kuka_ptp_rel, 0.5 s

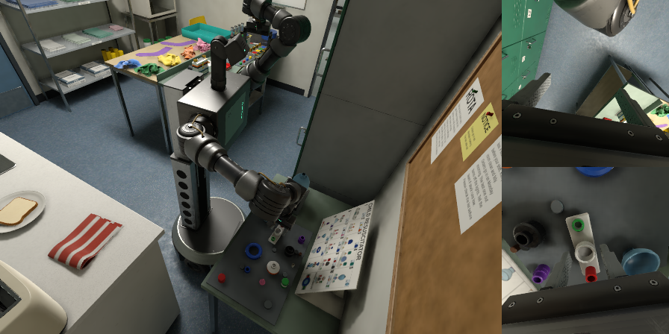R joints 93 27 -125 107 -57 -7 90, 467 -220 798, 0 0 -100, -98 22 0, 49. L joints 140 -11 16 126 83 81 -161, 76 380 1361, -6 14 -99, -99 -12 4, 110. Torso joints 728. Base. Camera 484 -893 1807, -19 69 -69, 93 35 9

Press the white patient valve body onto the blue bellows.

R: PTP_REL {A1 -4.02, A2 0.30, A3 1.93, A4 -2.56, A5 -0.59, A6 -2.06, A7 -2.35}
L: PTP_REL {A1 -0.68, A2 0.57, A3 -0.85, A4 0.82, A5 -0.81, A6 -0.19, A7 -1.85}
SET_torso({t1 3.3})
